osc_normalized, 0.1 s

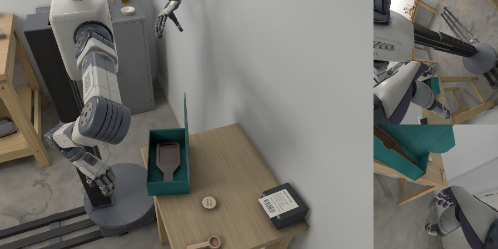R 2 -458 119, -6 -22 -97, 87 -49 5, 58, tips 15 10 124, 20 83 125, 4 84 125, -13 84 122, -28 86 109. L 401 207 304, 14 -45 -88, 97 25 3, 96, tips 15 12 123, 21 -106 124, 4 -106 125, -13 -107 122, -28 -104 102. Base. Camera 138 -1101 989, 18 69 -70, 97 -26 0

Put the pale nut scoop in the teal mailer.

[0.000, 0.000, 0.000, 0.000, 0.000, 0.000, -0.22, 0.000, 0.000, 0.000, 0.000, 0.000, 0.000, 0.000, 0.000, 0.000, 0.000, 0.000, 0.000, 0.000, 0.000, 0.000, 0.000, 0.000, 0.000, 0.000, 0.000, 0.000, -1.00, 0.000, 0.000, 0.000, 0.000, 0.000, 0.000, 0.000, 0.000, 0.000, 0.000, 0.000, 0.000, 0.000, 0.000, 0.000, -0.053, -0.003, -0.099]
